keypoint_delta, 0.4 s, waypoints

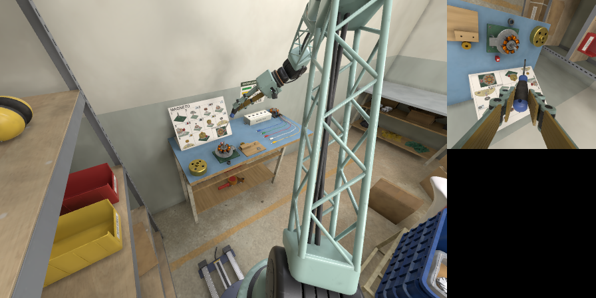R 90 416 898, -74 66 15, -63 -60 -49, 32. Base. Camera 745, 0 64 77, 100 0 0

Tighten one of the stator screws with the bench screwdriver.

R465451493484490453538541465 B500500500
